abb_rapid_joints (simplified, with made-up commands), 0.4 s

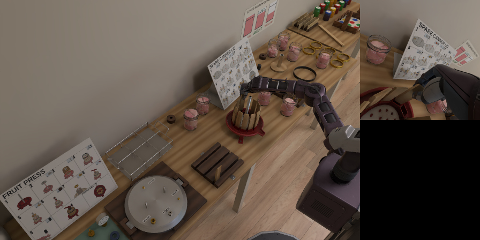R joints 101 49 -119 65 69 -54 68, 635 -404 186, 3 -2 -100, 79 -62 3, 4, tips 13 29 105, 21 45 106, 6 47 105, -8 35 51, -18 33 46. Torso joints 643. Base. Camera 105 755 1331, 44 -51 -74, -76 -65 0
MoveAbsJ [101.2,48.8,-119.1,65.3,68.7,-53.5,67.6], v10, fine, tool0;
g_MoveTo 3.6;
Set_thumb [12.8,29.4,104.9];
Set_index [20.9,44.7,105.7];
Set_middle [5.6,46.5,104.9];
Set_ring [-8.2,34.7,51.0];
Set_little [-17.6,33.2,46.2];
Set_torso [642.6];
Set_base [0.0,0.0,0.0];

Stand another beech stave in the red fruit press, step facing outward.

MoveAbsJ [100.7,48.2,-120.8,64.7,69.1,-51.8,68.4], v30, fine, tool0;
g_MoveTo 0.0;
Set_thumb [14.1,35.6,103.3];
Set_index [19.9,41.4,104.5];
Set_middle [5.5,44.4,104.7];
Set_ring [-8.2,34.9,50.8];
Set_little [-17.3,33.2,46.2];
Set_torso [641.1];
Set_base [0.1,-0.1,0.0];
